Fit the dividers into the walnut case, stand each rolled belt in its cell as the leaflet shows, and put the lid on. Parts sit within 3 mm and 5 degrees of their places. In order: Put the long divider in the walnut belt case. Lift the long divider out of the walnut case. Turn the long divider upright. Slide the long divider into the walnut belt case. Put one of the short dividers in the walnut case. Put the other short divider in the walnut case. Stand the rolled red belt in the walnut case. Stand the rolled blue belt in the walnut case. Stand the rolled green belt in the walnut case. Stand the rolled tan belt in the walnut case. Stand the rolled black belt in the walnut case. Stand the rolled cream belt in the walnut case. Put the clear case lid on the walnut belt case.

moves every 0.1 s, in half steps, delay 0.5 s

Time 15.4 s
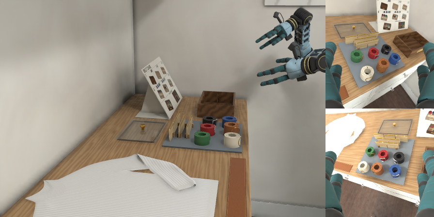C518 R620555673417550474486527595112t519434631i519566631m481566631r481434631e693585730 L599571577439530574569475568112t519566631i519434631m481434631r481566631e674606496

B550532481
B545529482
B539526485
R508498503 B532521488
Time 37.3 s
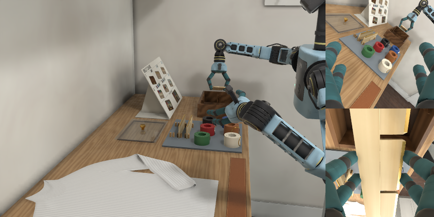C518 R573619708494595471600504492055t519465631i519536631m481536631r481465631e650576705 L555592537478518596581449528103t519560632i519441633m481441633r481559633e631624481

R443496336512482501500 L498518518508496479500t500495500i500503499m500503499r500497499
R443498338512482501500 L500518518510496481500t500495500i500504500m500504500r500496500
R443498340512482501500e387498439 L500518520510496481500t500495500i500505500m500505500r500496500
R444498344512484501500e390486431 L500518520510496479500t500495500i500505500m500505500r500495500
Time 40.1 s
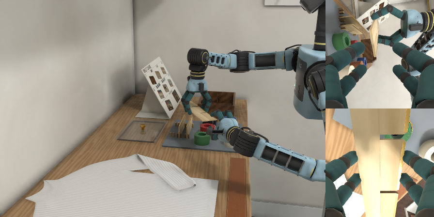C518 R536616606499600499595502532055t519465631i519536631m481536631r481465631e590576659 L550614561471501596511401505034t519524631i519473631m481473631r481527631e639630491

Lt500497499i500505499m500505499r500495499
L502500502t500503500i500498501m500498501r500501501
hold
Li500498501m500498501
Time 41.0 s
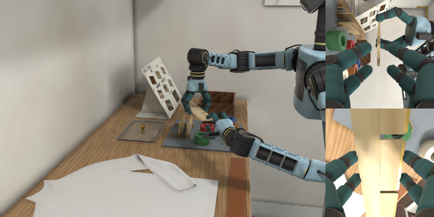C518 R536616606499600499595502532055t519465631i519536631m481536631r481465631e590576659 L548617569469500595500400500023t519520631i519481631m481481631r481519631e637632495

R502500502
hold
R502498502
hold
L499498510
L493500527
L488500543
L485500553
L485500557
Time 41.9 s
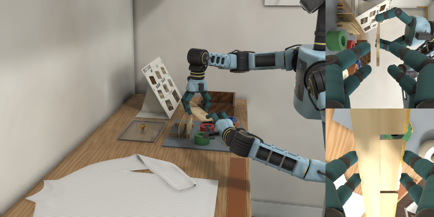C518 R536616606499600499595502532055t519465631i519536631m481536631r481465631e590577659 L548617569469500595500400500024t519520631i519480631m481480631r481520631e637632495

L485500555
L488500545
L493500529
L499500514
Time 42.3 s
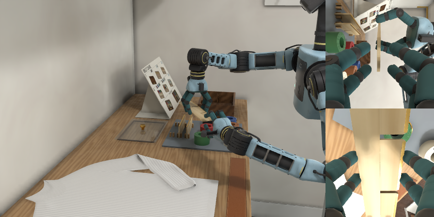C518 R536616606499600499595502532055t519465631i519536631m481536631r481465631e590577659 L547617574469500595500400500024t519520631i519480631m481480631r481520631e635632496

hold
Lt500496500i500505500m500505500r500495500
hold
Lt500496500i500505500m500505500r500495500
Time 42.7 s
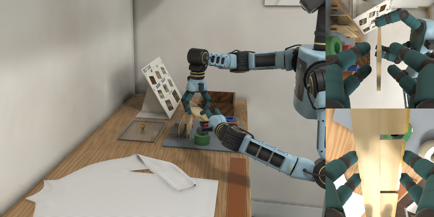C518 R536616606499600499595502532055t519465631i519536631m481536631r481465631e590577659 L544617582470500595500400500024t519520631i519480631m481480631r481520631e630634500

Lt500496500i500505500m500505500r500495500
Lt500496500i500505500m500505500r500495500
Lt500496500i500505500m500505500r500495500
Lt500496500i500505500m500505500r500495500
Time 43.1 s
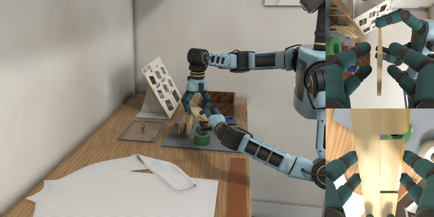C518 R536616606499600499595502532055t519465631i519536631m481536631r481465631e590577659 L544617583469500595500400500021t519519631i519481631m481481631r481518631e629634500

Lt500496500i500505500m500505500r500495500
Lt500496500i500505500m500505500r500495500
Lt500496501i500503500m500501500r500499500
Lt500497499i500507497m500507497r500493497
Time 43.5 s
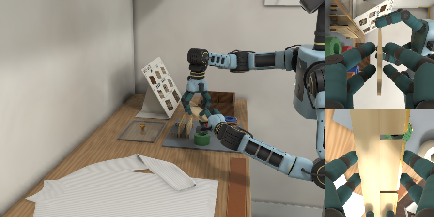C518 R536616606499600499595502532055t519465631i519536631m481536631r481465631e590577659 L544617583469500595500400500010t519514631i519487631m481487631r481512631e629634500

Lt500489495i500519490m500519490r500481490
Lt500482489i500529481m500530481r500471481
Lt500480488i500531479m500532479r500468479
Lm500531479
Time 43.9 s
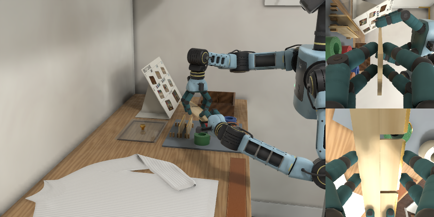C518 R536616606499600499595502532055t519465631i519536631m481536631r481465631e590577659 L544617583469500595500400500003t519510631i519491632m481491632r481509632e629634500

Lt500482489
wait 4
L502498498
hold
hold
Rt500504499i500494499m500494499r500507499
Rt501500500i500501500m500501500r500501500
Rt500498500i500502500m500502500r500498500
Rt500496500i500504500m500504500r500496500 L502500498
Rt500496500i500504500m500504500r500496500
Ri500503500m500503500
Rt500498500i500501500r500498500
Rr500498500
R502484500
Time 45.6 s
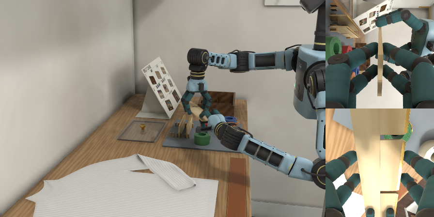C518 R536616606499600499595502532059t519463631i519538631m481538631r481463631e590577659 L544617583470500595500400500000t519508630i519493631m481493631r481507631e629634500

R502456500500500498500e495468493
R502432498e493440493
R502418498502502498500e495424491 Le498500502
R504428498t500503500i500496500m500496500r500504500e497438492 L502498500503500488500
R504452500t500507500i500490500m500490500r500510500 L502498500511500467500
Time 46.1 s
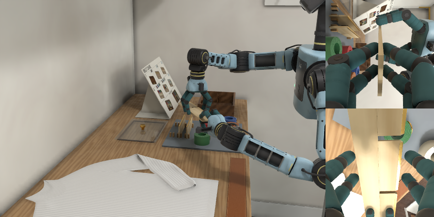C518 R536616606499600499595502532065t519460631i519541631m481541631r481460631e590577659 L544618583469500595500400500000t519508630i519493631m481493631r481507631e629634500

R502478500t500503500i500496500m500496500r500504500 L502498500517500445500e500502504
Rt500510499i500485498m500485498r500515498 L502498500521498432500
Rt500502500i500498500m500498500r500503500 L502498502523500426500
Rt500506500i500491499m500491499r500509499 L504498500523500424500
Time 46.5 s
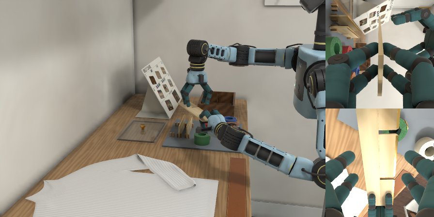C518 R536606606500600500595500531065t519460631i519541631m481541631r481459631e590569659 L544618583469500595500400500000t519508630i519493631m481493631r481507631e629634500

Rt500501501i500501501m500501501r500498501 L504500500525500424500
L502498500523500424500
Rt500502500i500498500m500498500r500503500 L502498500523500424500e500502504
Rt500505499i500491499m500491499r500509499 L502498500523500424500
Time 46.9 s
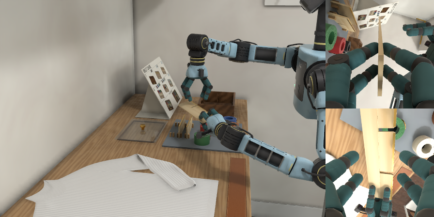C518 R536602606500600500595500531048t519467631i519531631m481531631r481469631e590564658 L543617583469500595470405490000t519508630i519493631m481493631r481507631e629634500

Rt500503499i500496499m500496499r500504499 L502498500525500422500
R504500500t500509498i500488497m500488497r500512497 L502500502525500422500
Rt500501500i500499500m500499500r500501500 L502500500523500424500
Rt500505499i500492498m500492498r500509498 L502498500523500428500
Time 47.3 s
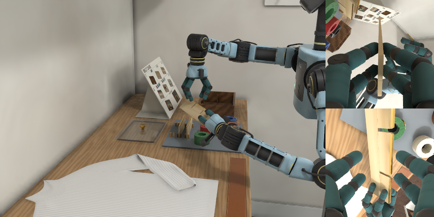C518 R536602606500600500595500531044t519469631i519530631m481530631r481470631e590564658 L544617583469500595433429478000t519508630i519493631m481493631r481507631e629634500

Rt500502502i500501502m500501502r500499502 L504498500518500441500
R502500502t500503500i500496500m500495500r500504500 L504498500512500463500
Rt500510498i500486496m500486496r500513496
Rt500502500i500497500m500498500r500502500
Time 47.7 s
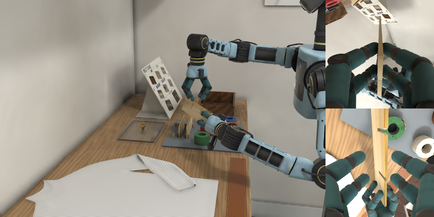C518 R536602606500600500595500531029t519476630i519521630m481522629r481479630e590564658 L544618583469500595410468471000t519508630i519493631m481493631r481507631e629634500

Rt500505499i500493498m500494498r500507498
Rt500498502i500507503m500507503r500493503
Rt500499501i500503502m500503502r500498502
Rt500503499i500496499m500496499r500504499
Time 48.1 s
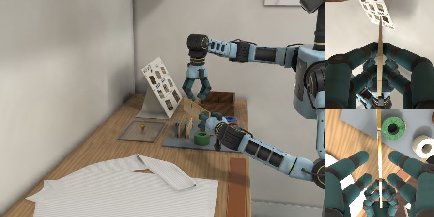C518 R536602606500600500595500531024t519479631i519519630m481519630r481482630e590565658 L544617583469500595405499469000t519508630i519493631m481493631r481507631e629634499

Rt500501500i500499500m500499500r500501500
R504500500t500506498i500492497m500492497r500508497
R504504500t500499501i500502501m500502501r500499501
R504514500t500502499i500496499m500497499r500504499
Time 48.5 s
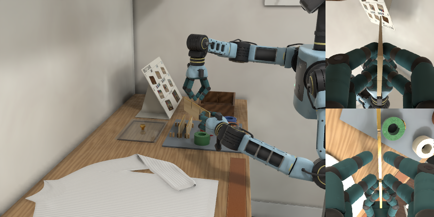C518 R536602606500600500595500531015t519483630i519514629m481514629r481486629e590565658 L544618583469500595405501469000t519508630i519493631m481493631r481507631e629634499

R502518500t500498501i500502502m500502502r500498502
Rt500503499i500496499m500496499r500503499
Rt500499501i500505502m500504502r500495502
Rt500499501
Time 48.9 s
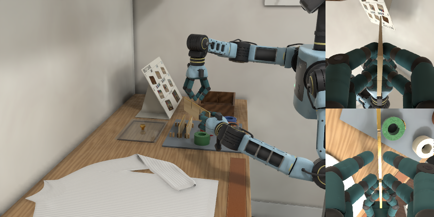C518 R536602606500600500595500531009t519486630i519511629m481511629r481489629e590565658 L544618583469500595405500469000t519508630i519493631m481493631r481507631e629634499

hold
hold
R504512500500498500500
R504524500
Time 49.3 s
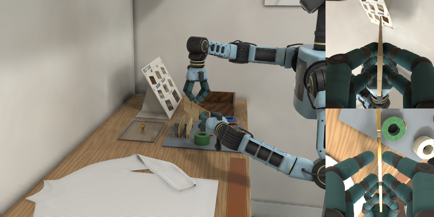C518 R536605606500600500595500531008t519486630i519510629m481511629r481490629e590566658 L544618583469500595405500469000t519508630i519493631m481493631r481507631e629634499

R504532500498498502500
R504530500
R504520500 L502498502
R502510502
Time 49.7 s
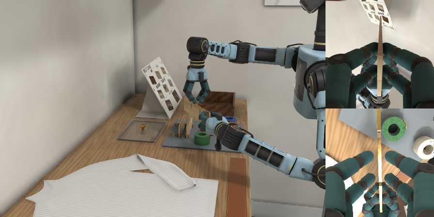C518 R536605606500600500595500531014t519485631i519515631m481515631r481485631e590566658 L544618583469500595405500469000t519508630i519493631m481493631r481507631e629634499

hold
Rt500505500i500495500m500495500r500505500 Lt500483491r500469479
hold
Ri500495500r500505500
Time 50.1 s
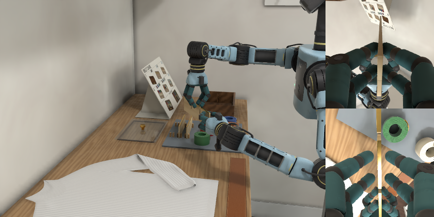C518 R536610606499600499595501532014t519484631i519515631m481515631r481485631e590568659 L544618583469500595405500469000t519508630i519493631m481493631r481507631e629634499

Rt500505500i500495500m500495500r500505500
Rt500505500i500495500m500495500r500505500
Rt500505500i500495500r500505500
Rt500504498i500493497m500493497r500507497
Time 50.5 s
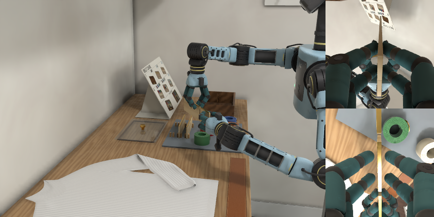C518 R536611606499600499595501532011t519486631i519514631m481514631r481487631e590569660 L544617583469500595405500469000t519508630i519493631m481493631r481507631e629634499

Rt500511493i500481489m500481489r500519489
Rt500518489i500470481m500471481r500529481
Rt500520488i500469479m500470479r500531479
Ri500470480m500471480
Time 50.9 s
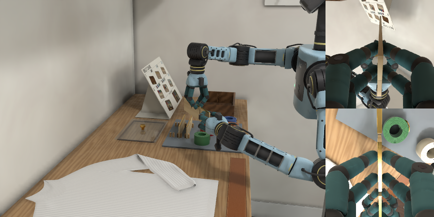C518 R536611606499600499595501532002t519491632i519509632m481509632r481491632e590569660 L544617583469500595405500469000t519508630i519493630m481493631r481507631e629634499

Rt500519489
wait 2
Lt500491496i500516492m500517491r500483491
Lt500499500i500499500m500499500r500499500
Lt500502500i500498500m500498500r500502500
Lt500504500i500496500m500496500r500504500
Lt500507500i500493500m500493500r500507500
Lt500508501i500493500m500493500r500508500
Lt500504501i500495500m500495500r500505500
Lm500498500
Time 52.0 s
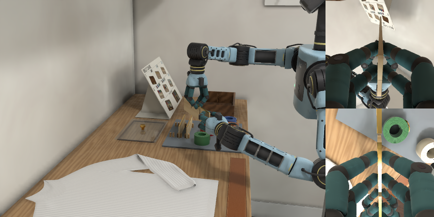C518 R536611606499600499595501532000t519493630i519507631m481507630r481493631e590569660 L544617583469500595405500469000t519509630i519493631m481492631r481508631e629634499

L505500490t500499500
L511500473
L516498455
L522498442
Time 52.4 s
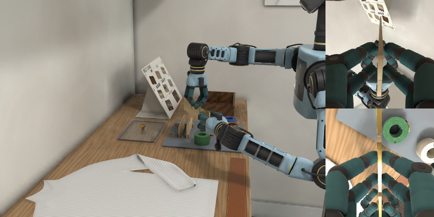C518 R536611606499600499595501532000t519493630i519507631m481507630r481493631e590569660 L544617583469500595405500469013t519515630i519486631m481486631r481514631e629634499

L522498440
L522500442e534490483
L516498455
L513498473
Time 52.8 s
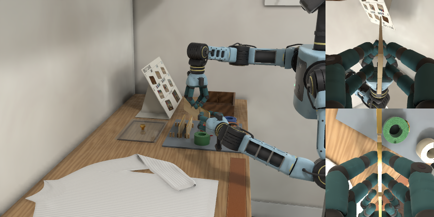C518 R536611606499600499595501532000t519493630i519507631m481507630r481493631e590569660 L544618582469500595405501469016t519516631i519484631m481484631r481516631e630633499

hold
hold
hold
Rt500518490
